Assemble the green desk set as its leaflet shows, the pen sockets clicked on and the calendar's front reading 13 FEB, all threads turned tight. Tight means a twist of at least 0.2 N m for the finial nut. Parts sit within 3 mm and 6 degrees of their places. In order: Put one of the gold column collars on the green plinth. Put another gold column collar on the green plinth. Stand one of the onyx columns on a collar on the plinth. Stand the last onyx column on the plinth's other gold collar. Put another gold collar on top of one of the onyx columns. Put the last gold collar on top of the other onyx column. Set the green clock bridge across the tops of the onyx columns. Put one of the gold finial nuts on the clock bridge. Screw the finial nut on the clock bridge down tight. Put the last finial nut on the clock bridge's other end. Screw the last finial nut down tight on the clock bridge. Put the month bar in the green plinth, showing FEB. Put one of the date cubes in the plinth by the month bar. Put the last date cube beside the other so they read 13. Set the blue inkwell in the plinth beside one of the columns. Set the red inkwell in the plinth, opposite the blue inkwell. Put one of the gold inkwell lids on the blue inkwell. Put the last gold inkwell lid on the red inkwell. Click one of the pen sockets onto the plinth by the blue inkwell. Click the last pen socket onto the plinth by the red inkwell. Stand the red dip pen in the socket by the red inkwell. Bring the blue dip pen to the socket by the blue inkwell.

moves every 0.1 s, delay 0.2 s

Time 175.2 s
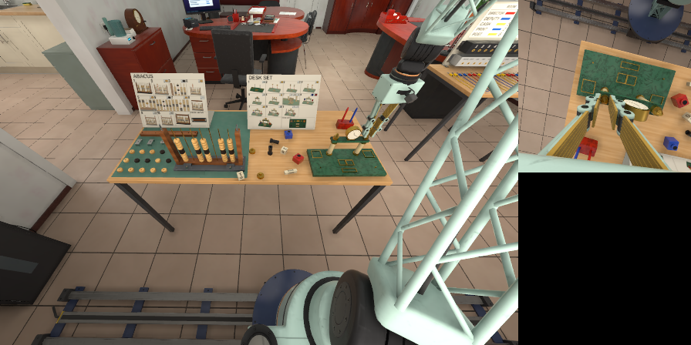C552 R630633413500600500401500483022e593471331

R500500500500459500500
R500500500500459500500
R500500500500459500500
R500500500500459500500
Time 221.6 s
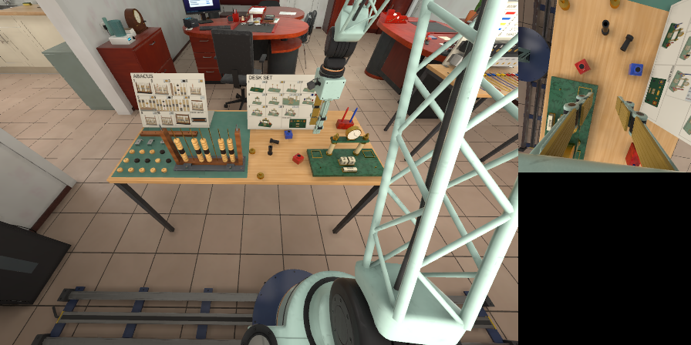C552 R567638433501600501492499600060e561475344

R465526533
R466525533501498501500
R468522530501498501500
R476518523
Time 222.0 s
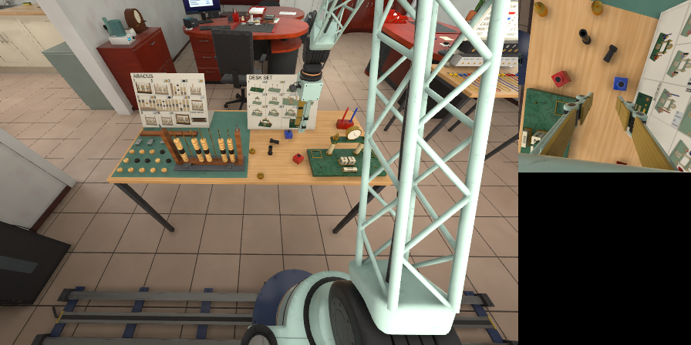C552 R555647446501600499490501600060e555484355

R484512515
R492506507
hold
hold
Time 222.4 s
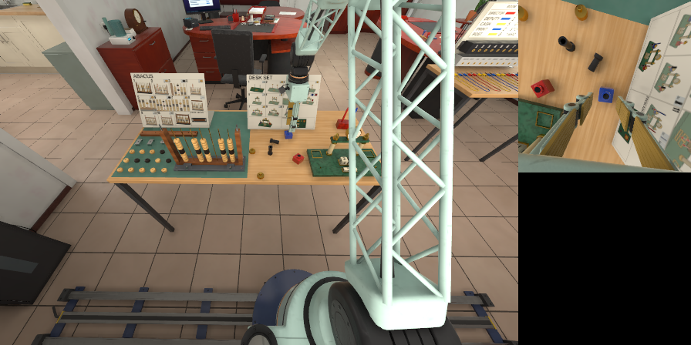C552 R546653454501600499489501599060e549493364

hold
R500510500
R500520501
R500528501
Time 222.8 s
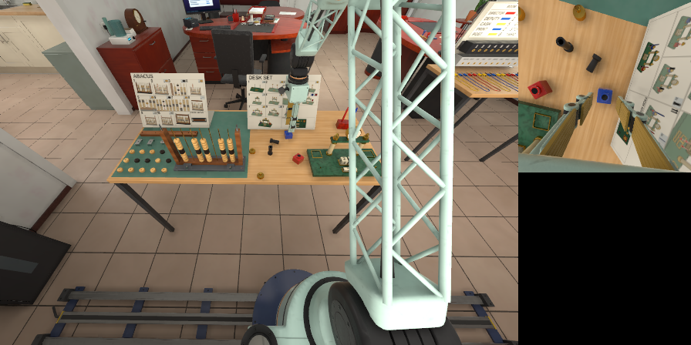C552 R545653455500600500489500599060e549493364

R500527500
R500520500
R500513500
R500505499
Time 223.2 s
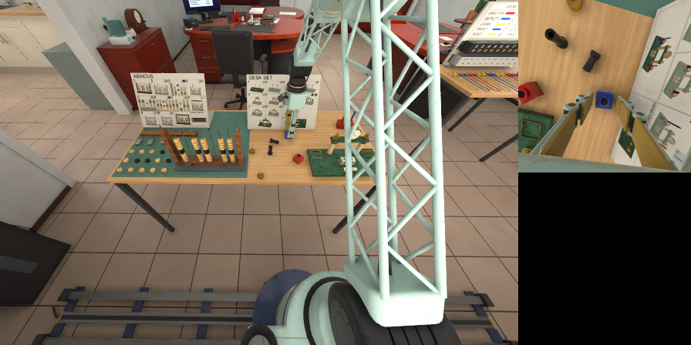C552 R545665455500600500489500599060e549499369

hold
hold
R500500501
R500500501500500500473
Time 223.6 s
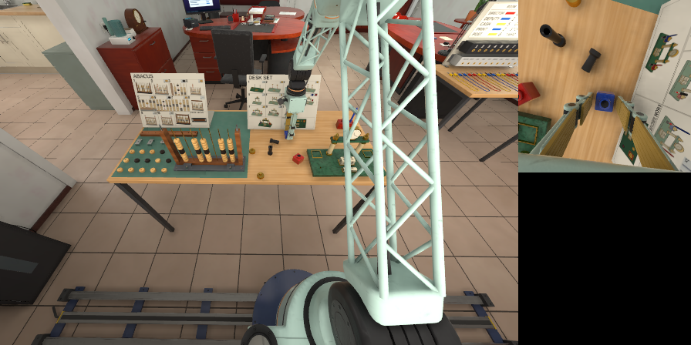C552 R545666454500600500489500599060e549499370

hold
hold
hold
hold
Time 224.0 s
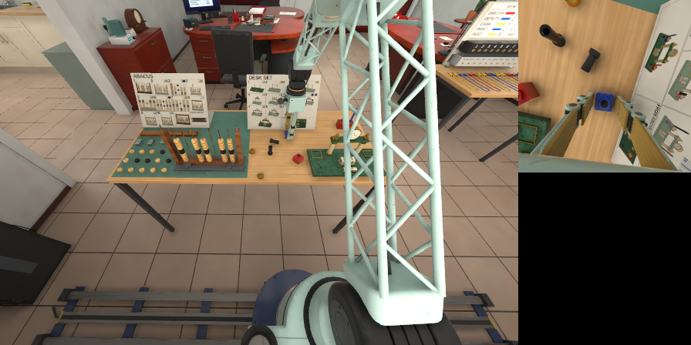C552 R545666455500600500489500599043e549500370

hold
hold
hold
R500490500
R501481499
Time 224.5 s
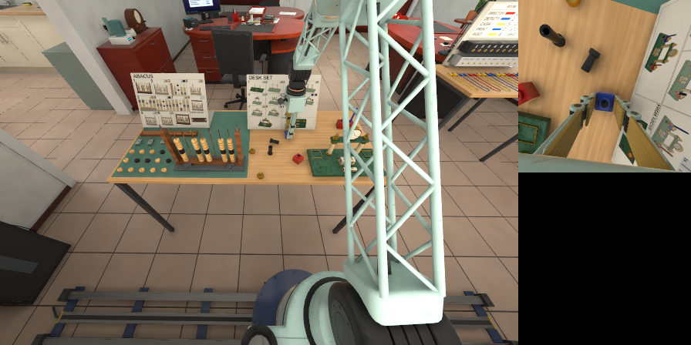C552 R545666455500600500489500599043e549500370

R505476493
R511481485499501500500
R521486473499502500500
R529490463499503500500
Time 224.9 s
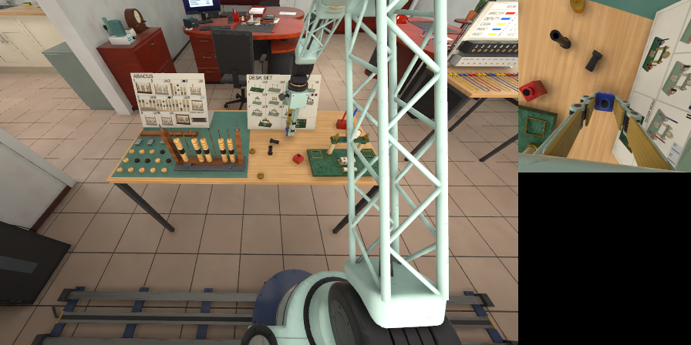C552 R547659453500600501489499599043e549495366

R533495457499503500500
R533496456499503500500
R533498456498503500500
R534498457497503499500
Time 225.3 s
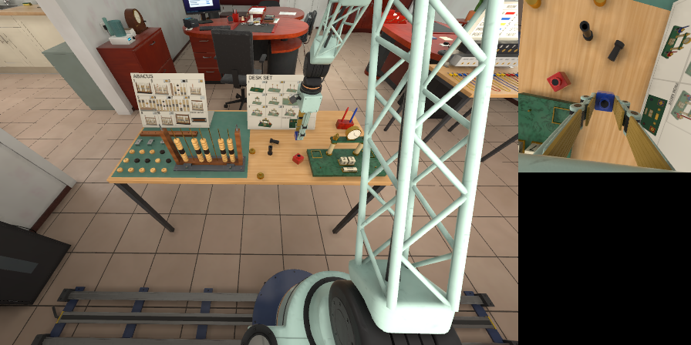C552 R560656435499600502494498600043e558483354

R532500458497503499500
R529499462498503499500
R522499471
R515499481498501499500
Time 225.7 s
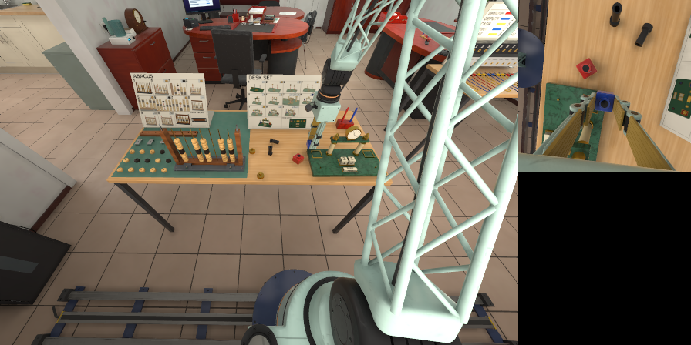C552 R573655419499600501498499600043e564478348

R507500491
hold
hold
hold
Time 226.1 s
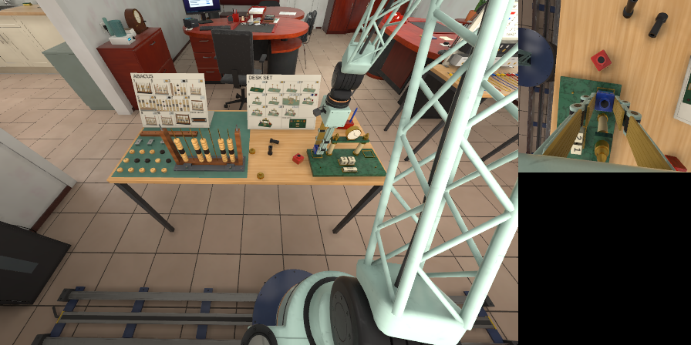C552 R578655411499600501499499600043e569474343

R500505501500501500500
R500509501
R500511501
R500508500
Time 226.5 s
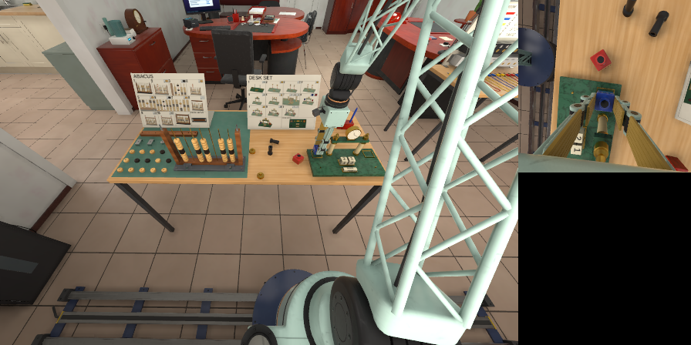C552 R578657412500600500500500600043e568476345

R500508500
R500507500
hold
R500505500
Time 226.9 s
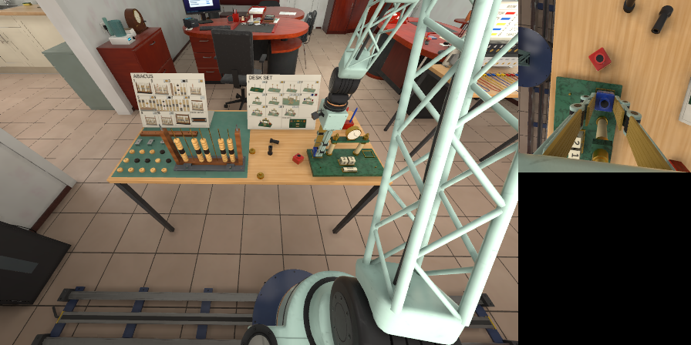C552 R578660412500600501500499600043e569477347

hold
hold
R499503500
R499501500
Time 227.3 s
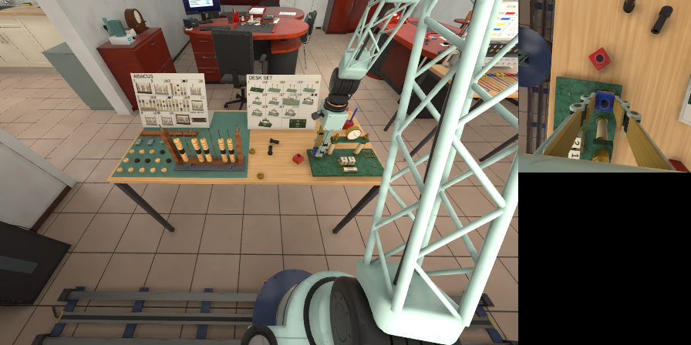C552 R578660412500600501500499600043e569477347

hold
R500502501
R499502501
R499502500
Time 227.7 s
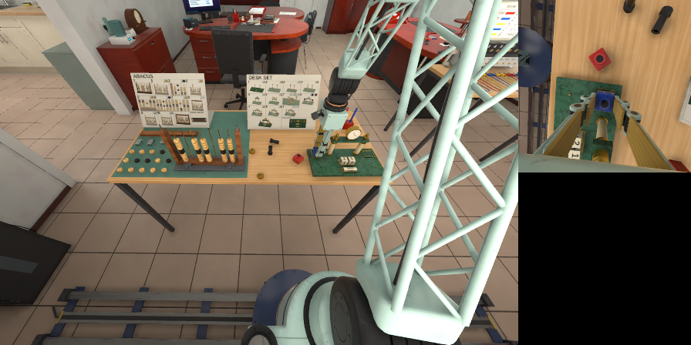C552 R578660412500600500500500600043e569477347

R499502499
R499502498
R500502498
R501502498
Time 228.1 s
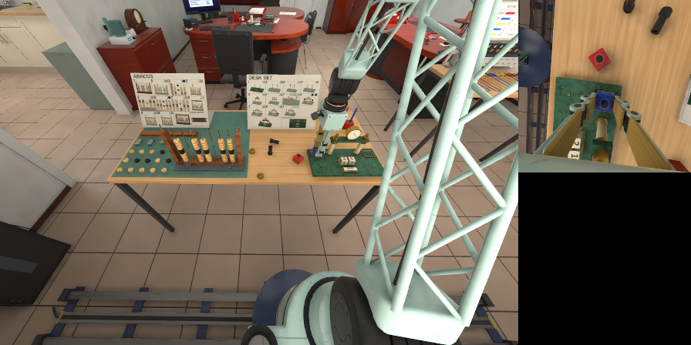C552 R578660412500600501500499600043e568477346

R501503499
R501500500
R501500502
hold
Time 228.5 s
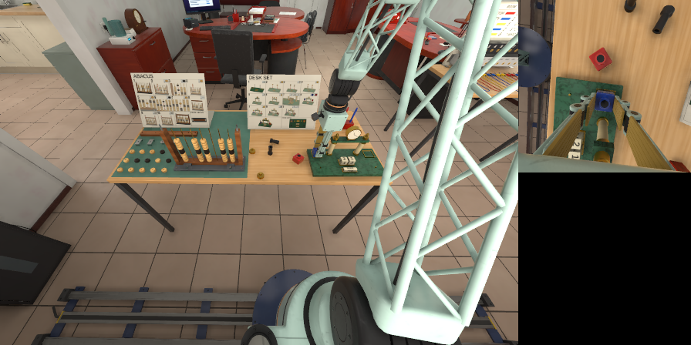C552 R578661412500600500500500600043e569477347

R499501500
hold
hold
R500500500
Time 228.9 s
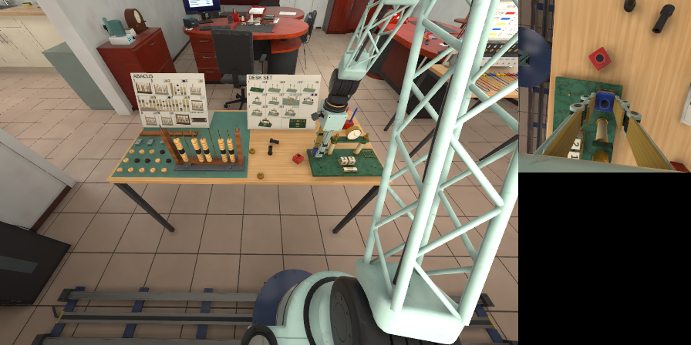C552 R578661412500600500500500600043e569478347

hold
hold
R500501500500500500513
hold
hold
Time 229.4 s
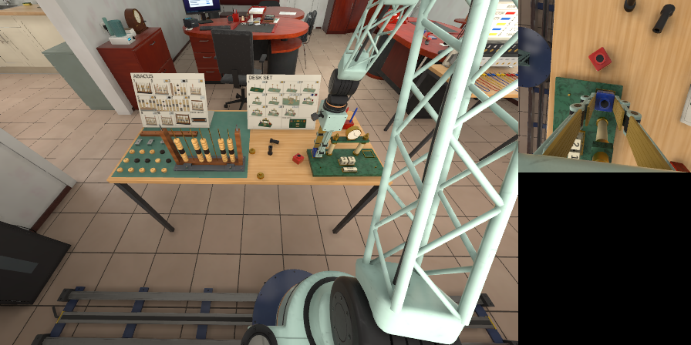C552 R578661412500600500500500600043e569478347

hold
hold
hold
R500493500
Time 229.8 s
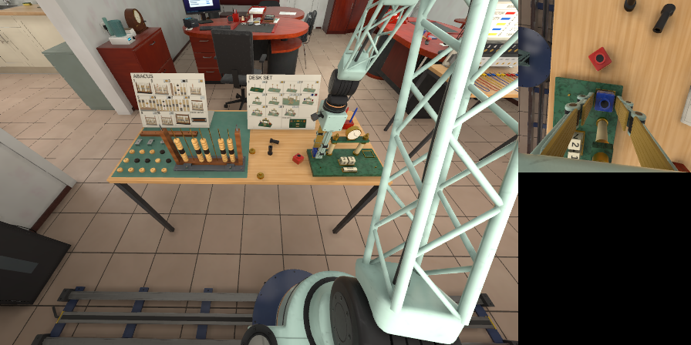C552 R578661412500600500500500600056e569478348

R500481500
R498473499500503500500
R494475498500508500500
R486483497500516500500
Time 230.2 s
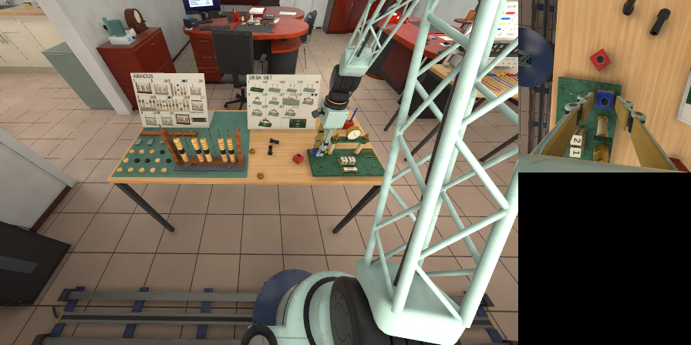C552 R578654412500600500501500600056e568474343

R476492494499524500500
R469500493499529500504
R467504492500531500500
R468505492500531501500
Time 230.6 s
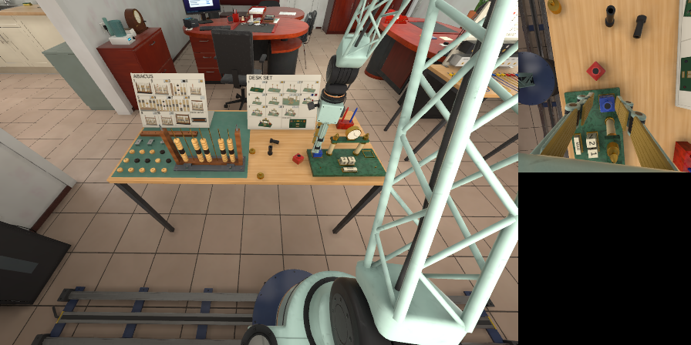C552 R570650410500600500528500596056e564471339

R469507492499530501500
R474507494499525501500
R482505495500518501500
R491502497500510501500
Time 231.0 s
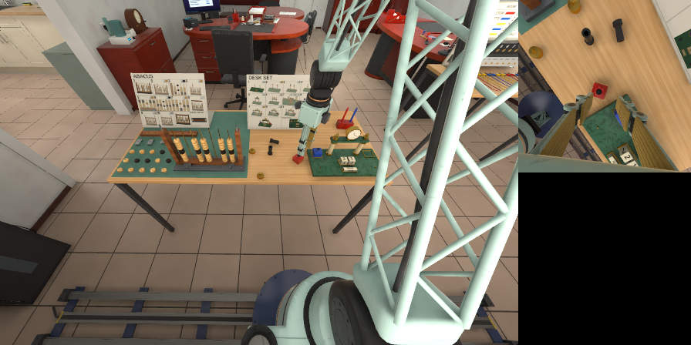C552 R557652407501600500567499574060e556471339

hold
R499500500
R500500500500500501500
hold
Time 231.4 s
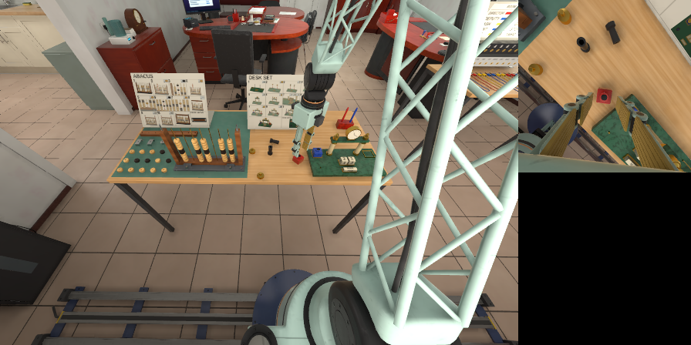C552 R553653406501600500576500565060e553471339

R500506500
R500515500
R500523500
R500526500
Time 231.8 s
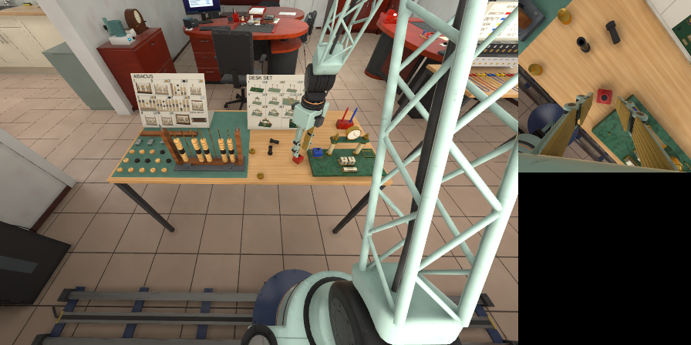C552 R553655406500600500576500565060e553471340

R500523500
R500516500
R500508500
R500503500
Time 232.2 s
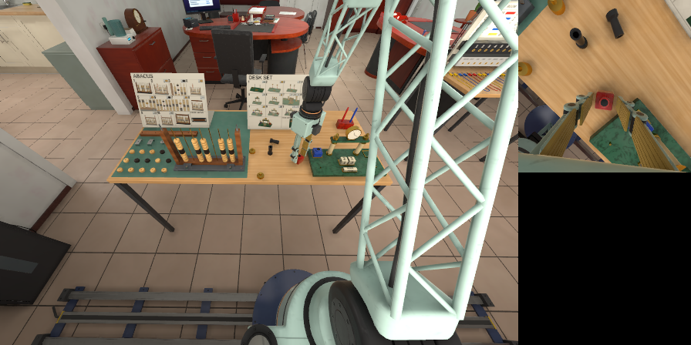C552 R553665406500600499576500565060e553477347

hold
hold
hold
R500500500500499500473
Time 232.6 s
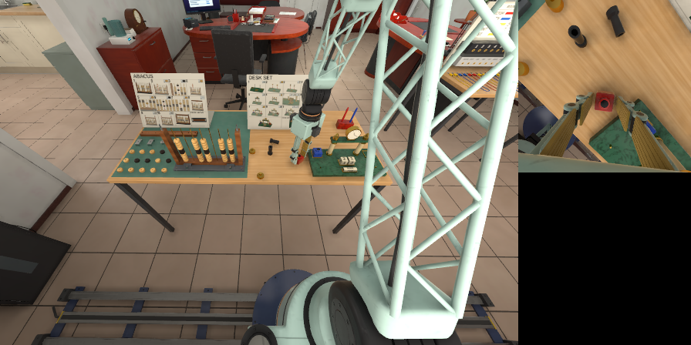C552 R553666406500600500576500565060e553478349

hold
R500500500500500500500
hold
hold
hold
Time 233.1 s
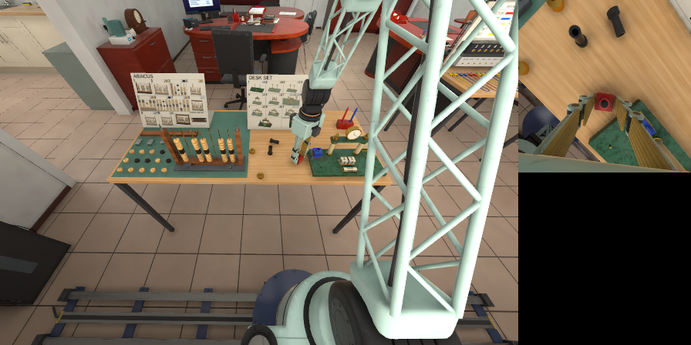C552 R553666406500600500576500565043e553478349

hold
hold
R500490500
R500478500
R500462500500497500500
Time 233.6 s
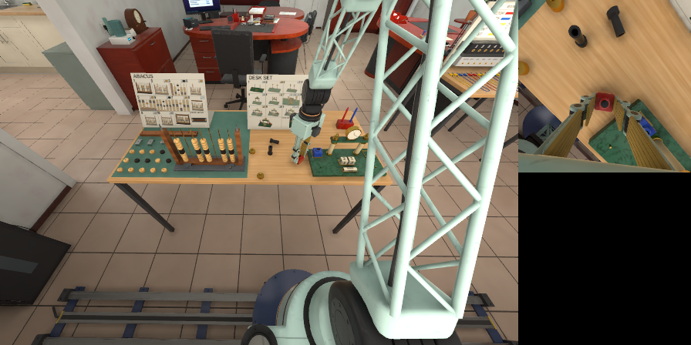C552 R553666406500600500576500565043e553478349

R500454500500494500500
R500447500499492500500
R500446501499492500500
R503446501499492500500
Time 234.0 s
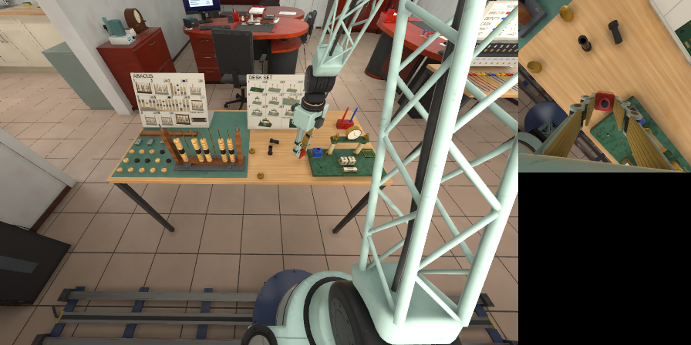C552 R553649406500600501572499569043e553467334

R508447501499492500500
R518451501499492500500
R528457502499492500500
R539467503499492500500
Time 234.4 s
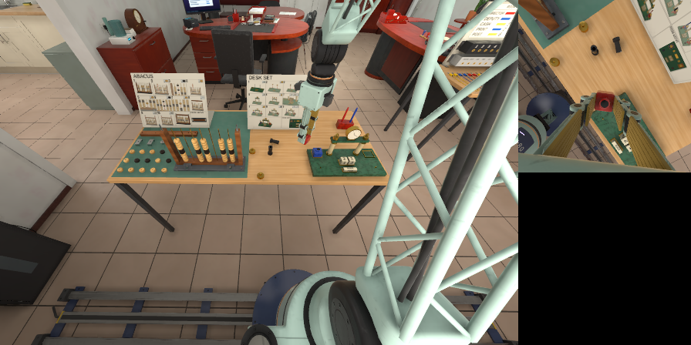C552 R554629406500600501564499577043e554460322

R547478505499492500500
R553489505499492499500
R556495504500492499500
R556499504500492498500
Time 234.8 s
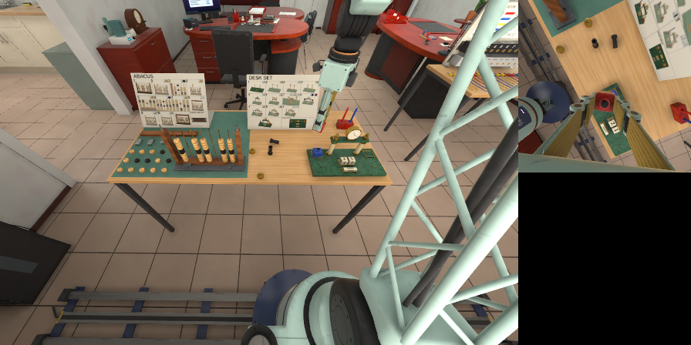C552 R570614407499600500554500584043e561456314

R555500504500492498500
R554501504500492498500
R555500504500492498500
R555500505501492498500
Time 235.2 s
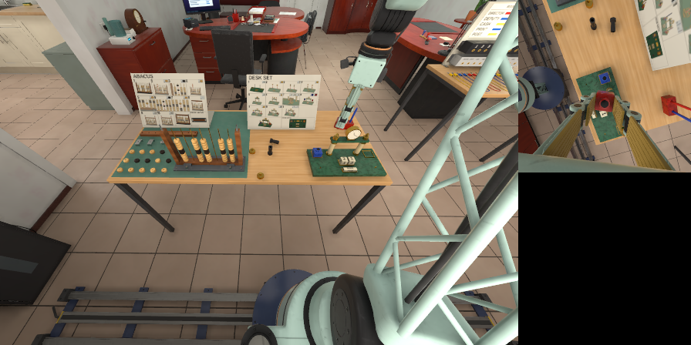C552 R593613408498600500544501590043e572458316

R555501504500492497500
R555502504500492497500
R555505504500492498500
R553514504501491498500
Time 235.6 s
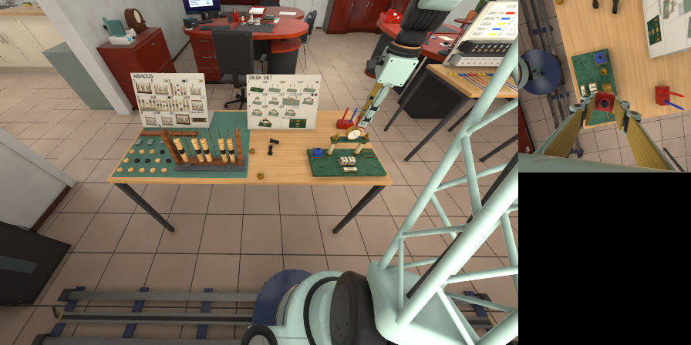C552 R619613410498600500531501595043e586462320

R549523504501491498500
R539535504501492498500
R529544502500492498500
R517551501501492497500
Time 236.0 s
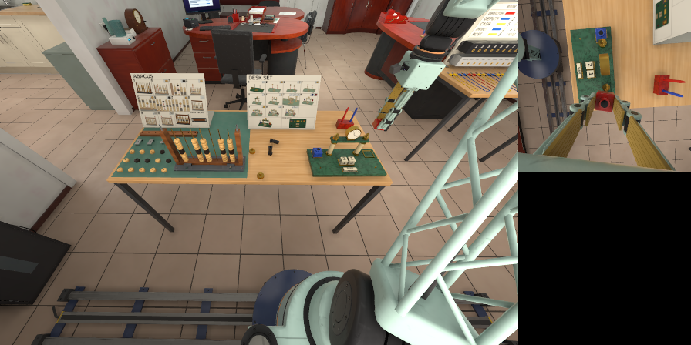C552 R640619412498600500518501598043e598470327

R508554501501492497500
R503553500501492498500
R501548500501493499500
R499536500501495499500
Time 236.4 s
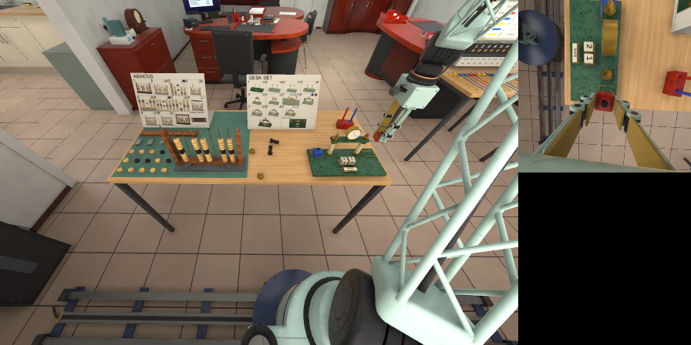C552 R647641412499600499507501600043e605479337

R499524500501497499500
R499511500
hold
hold
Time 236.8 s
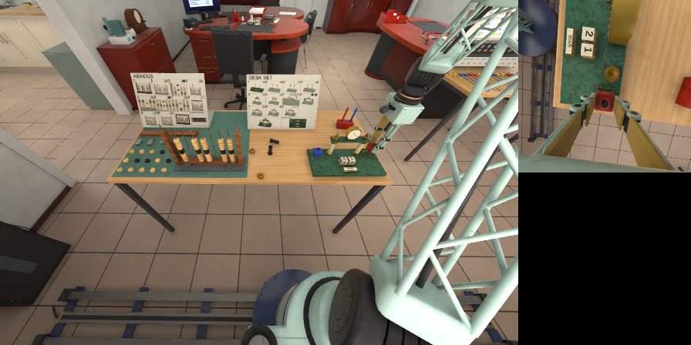C552 R647654412500600499500501600043e608484341

R500500499
hold
hold
R500505500500499500500
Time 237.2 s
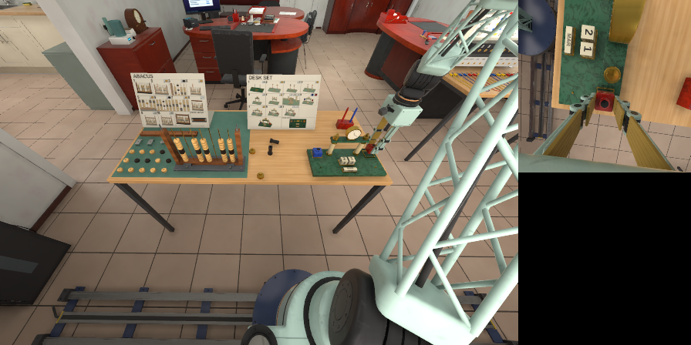C552 R647655412500600500500500600043e608484341

R500509500
R500511500
R500508500
R500507501
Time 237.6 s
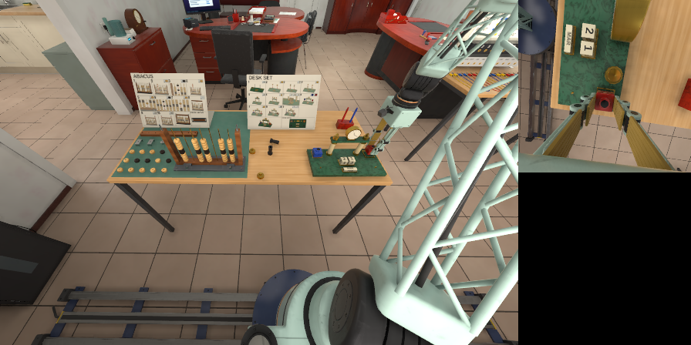C552 R647658412500600500499500600043e609486343

R500507500
R500504500
hold
hold
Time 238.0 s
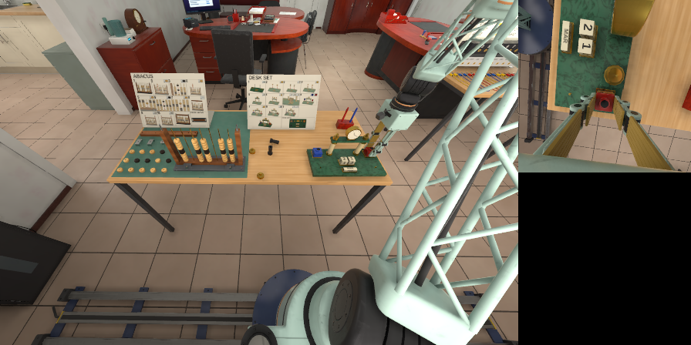C552 R647661412500600500499500600043e609487344

hold
hold
R500501500500500500513
hold
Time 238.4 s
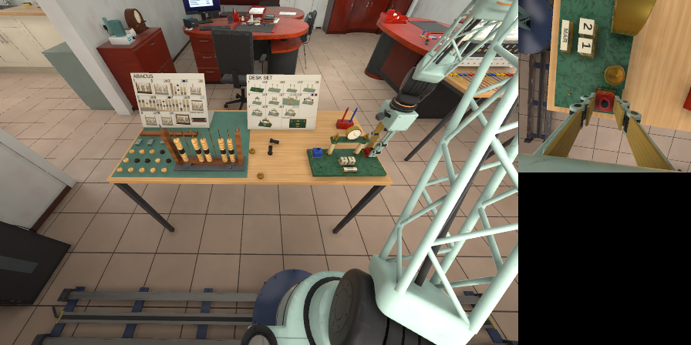C552 R647661412500600500499500600043e609487344

hold
hold
R500493500
R500482500
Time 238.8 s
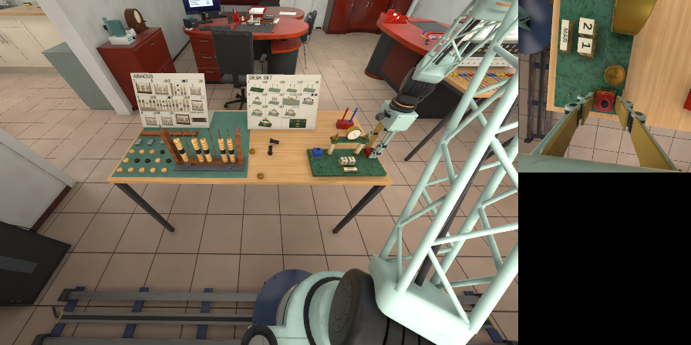C552 R647661412500600500499500600056e609487344

R500468500500502500500
R500457500500504500500
R499448500500507501500
R499445500500509501500
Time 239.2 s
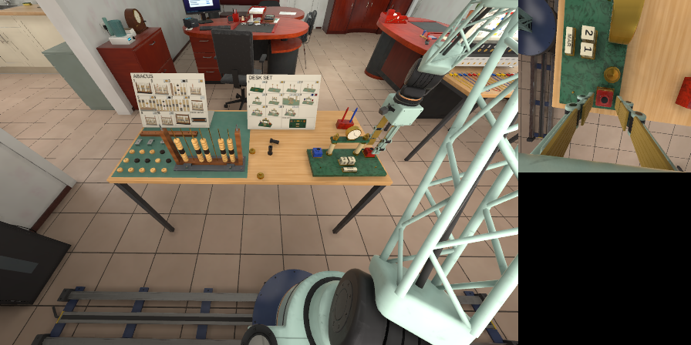C552 R647649412501600500502500600056e606481338

R499446500499510501500
R497446500499510500500
R490449501499510500500
R480454502499510501500
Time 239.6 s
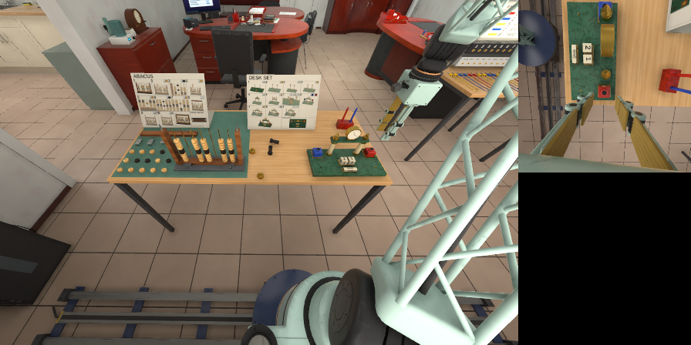C552 R646628412500600501514499599056e602473330

R467467503499510501500
R455482503499510501500
R448497504499510501473
R446508504499510501500
